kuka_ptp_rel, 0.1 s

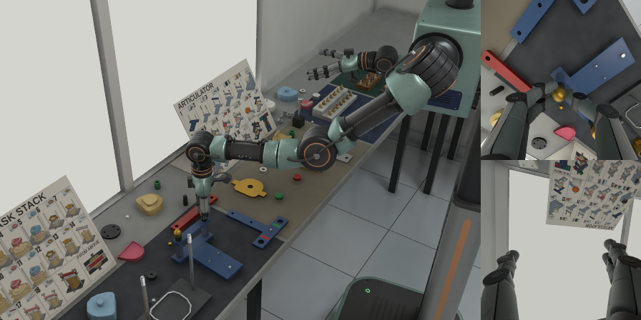R joints -30 9 138 0 -32 -89, 474 -245 1134, 97 4 -25, -7 99 -12, 126, tips 0 -75 146, 12 74 147, -12 74 147. L joints 39 16 47 12 -87 -69, 597 387 916, 0 0 -100, -52 85 0, 9, tips 0 13 145, 12 -12 146, -12 -12 146. Torso joints 867. Base. Camera -11 1476 2019, 33 -73 -59, -91 -41 0

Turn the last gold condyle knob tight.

R: PTP_REL {A1 0.04, A2 -0.04, A3 -0.03, A4 0.03, A5 -0.02, A6 -0.06}
L: PTP_REL {A1 0.15, A2 -0.03, A3 -0.46, A4 -0.02, A5 0.26, A6 -3.05}
L: GRIP(0.0)
